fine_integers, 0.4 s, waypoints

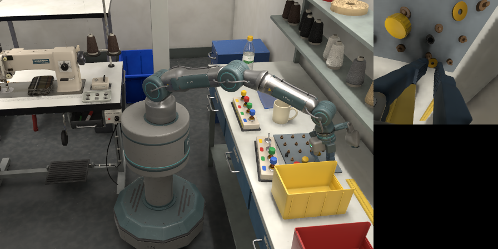R 771 -349 23, 25 -8 -97, 94 28 22, 18. Camera 356 -1580 1025, -10 82 -56, 99 12 0
77054,-34886,2266,17492,23016,1245,1790

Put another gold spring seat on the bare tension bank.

75451,-34940,4991,17816,22585,1347,1329
